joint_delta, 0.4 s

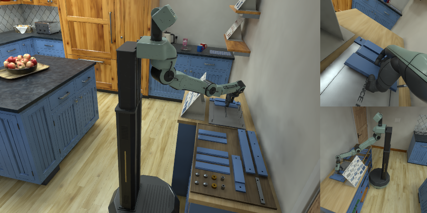R joints -38 61 28 29 -73 -48, 601 547 42, -15 -7 -99, 10 99 -8, 25, tips 23 26 129, 22 86 132, 8 54 76, -13 51 67. Torso joints 626. Base. Camera 179 -1194 912, -8 87 -48, 99 12 6

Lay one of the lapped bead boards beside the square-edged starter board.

R500495522497485509485t501508497i501491498m500499501r500500500 T480 B500500500
